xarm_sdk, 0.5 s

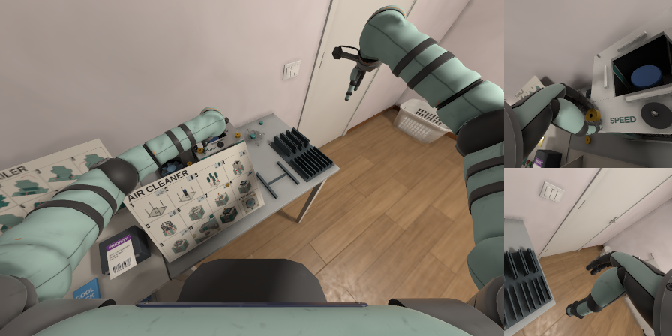R 620 -323 406, -4 0 -100, 84 -54 -3, 69, tips 12 -2 104, 18 80 105, 3 80 105. L 561 206 193, 0 0 -100, -37 -93 0, 23, tips 13 -22 105, 17 -58 105, 4 -57 105. Base. Head 0 52. Camera 79 -1 706, 61 0 -79, 0 -100 0
right.set_servo_cartesian([620.1, -322.9, 406.2, -178.3, 1.0, 57.2])
right.set_gripper_position(723)
right.move_thumb(12.1, -1.5, 104.0)
right.move_index(17.9, 79.7, 105.3)
right.move_middle(3.3, 79.6, 105.3)
left.set_servo_cartesian([561.2, 206.2, 192.9, -179.9, 0.2, -21.9])
left.set_gripper_position(243)
left.move_thumb(13.0, -21.9, 104.8)
left.move_index(17.5, -58.2, 105.1)
left.move_middle(3.6, -56.9, 105.5)
base.move(0.0, 0.0, 0.0)
head.move(0.0, 51.5)

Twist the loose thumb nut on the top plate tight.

right.set_servo_cartesian([620.0, -323.0, 406.3, -178.3, 1.1, 57.2])
right.set_gripper_position(724)
right.move_thumb(12.2, -2.0, 104.2)
right.move_index(18.0, 80.4, 105.3)
right.move_middle(3.3, 80.2, 105.3)
left.set_servo_cartesian([560.8, 206.2, 191.9, -179.9, 0.2, -26.2])
left.set_gripper_position(31)
left.move_thumb(14.3, -43.9, 97.5)
left.move_index(17.3, -44.4, 101.1)
left.move_middle(3.4, -47.0, 102.2)
head.move(-0.1, 51.4)
